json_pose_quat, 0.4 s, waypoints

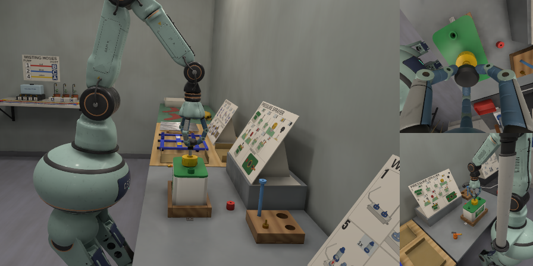R 301 26 995, 1 -1 -100, 68 -74 1, 40, tips 0 -26 146, 24 14 146, -26 16 146. Base. Camera 364 -1064 1278, -3 97 -22, 100 4 5
{"arm": {"position": [0.301, 0.026, 0.995], "rotation": [0.004, 0.932, 0.363, 0.002], "gripper": 0.040, "thumb": [0.000, -0.026, 0.146], "index": [0.024, 0.014, 0.146], "middle": [-0.026, 0.016, 0.146]}, "base": [0.000, 0.000, 0.000]}

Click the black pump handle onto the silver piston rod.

{"arm": {"position": [0.301, 0.026, 0.992], "rotation": [0.005, 0.932, 0.363, 0.003], "gripper": 0.045, "thumb": [0.000, -0.029, 0.146], "index": [0.027, 0.016, 0.146], "middle": [-0.029, 0.017, 0.146]}}
